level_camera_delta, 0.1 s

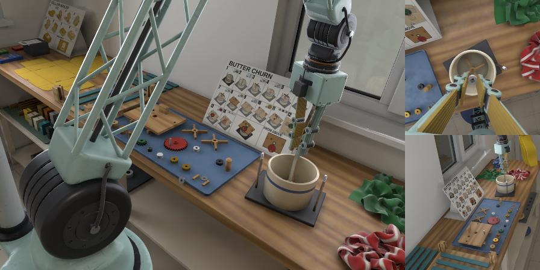R 320 511 790, 0 100 0, 41 0 -91, 22. Base. Camera 716, 3 53 85, 100 -7 0

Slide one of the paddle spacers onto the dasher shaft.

R500508500500500499478
